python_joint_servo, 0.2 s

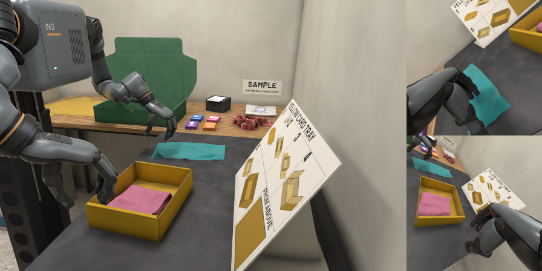R joints 103 127 -126 119 129 -37 -56, 415 -440 177, 7 6 -100, 76 64 9, 34, tips 17 21 123, 26 72 125, 6 71 125, -15 72 121. L joints -14 39 -45 137 -14 -73 54, 379 133 69, 3 -1 -100, -100 3 -3, 64, tips 11 20 118, 25 -60 125, 6 -61 125, -14 -60 121. Torso joints 703. Base. Camera 680 -813 444, -14 92 -35, 99 16 1
right.servo_j([1.792, 2.211, -2.201, 2.086, 2.250, -0.638, -0.980])
right.gripper.move(0.034)
right.move_thumb(0.017, 0.021, 0.123)
right.move_index(0.026, 0.072, 0.125)
right.move_middle(0.006, 0.071, 0.125)
right.move_ring(-0.015, 0.072, 0.121)
left.servo_j([-0.242, 0.688, -0.780, 2.387, -0.237, -1.279, 0.946])
left.gripper.move(0.064)
left.move_thumb(0.011, 0.020, 0.118)
left.move_index(0.025, -0.060, 0.125)
left.move_middle(0.006, -0.061, 0.125)
left.move_ring(-0.014, -0.060, 0.121)
torso.move(0.703)
base.move(0.000, 0.000, 0.000)

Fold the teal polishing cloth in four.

right.servo_j([1.851, 2.206, -2.257, 2.040, 2.359, -0.674, -1.131])
right.move_middle(0.006, 0.072, 0.125)
right.move_ring(-0.014, 0.072, 0.120)
left.servo_j([-0.214, 0.643, -0.784, 2.342, -0.200, -1.345, 0.955])
left.gripper.move(0.063)
left.move_thumb(0.011, 0.020, 0.119)
left.move_index(0.025, -0.061, 0.125)
